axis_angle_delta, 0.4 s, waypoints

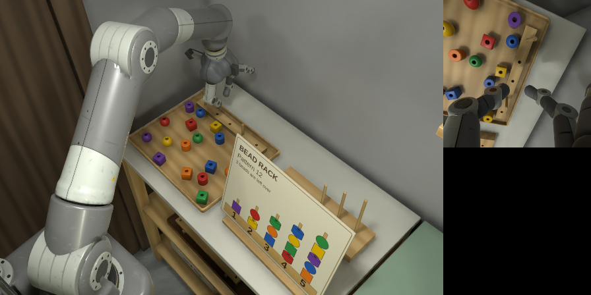R 710 235 127, 8 1 -100, 98 17 8, 26, tips 0 -26 176, 30 122 159, 0 23 178, -30 125 157. Base. Camera -20 -485 1116, 45 45 -77, 67 -74 -5

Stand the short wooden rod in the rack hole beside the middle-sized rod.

position: 1.6 9.2 -0.8; rotation: 0.02 -0.07 1.00 3.4; gripper: 2.6; thumb: 0.0 0.0 0.0; index: 0.0 0.3 -0.2; middle: 0.0 0.0 0.0; ring: 0.0 0.0 0.0
base: 0.0 0.0 0.0
